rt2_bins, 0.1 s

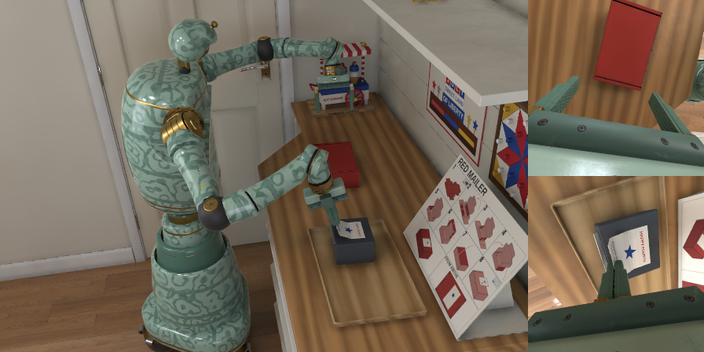R 495 -450 125, 27 1 -96, 96 -3 27, 0. L 593 110 202, -1 -38 -93, -100 2 0, 110. Base. Camera 288 -1695 1072, 1 85 -53, 99 -6 -8

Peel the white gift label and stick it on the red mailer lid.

0 130 128 136 128 132 128 255 128 128 128 128 128 128 0 128 128 128
